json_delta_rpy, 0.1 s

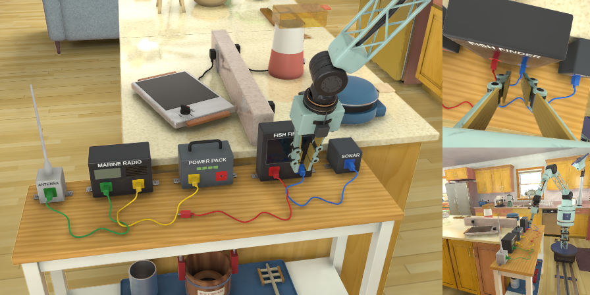R 757 -513 91, 1 -27 -96, -100 -5 0, 28. Base. Camera 1235 668 916, -16 -83 -53, -98 19 1

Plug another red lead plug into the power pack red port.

{"arm": {"position": {"x": 24.6, "y": 6.3, "z": 2.5}, "rotation": {"roll": 0.0, "pitch": -0.2, "yaw": 5.3}}}
